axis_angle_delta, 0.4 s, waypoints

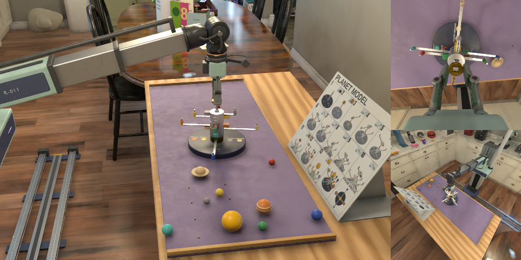R 851 32 185, 0 0 -100, -9 -100 0, 32. Camera 594 -1371 819, 12 88 -47, 99 -14 -2

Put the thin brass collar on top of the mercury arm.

position: 0.0 -0.1 -2.9; gripper: 0.0
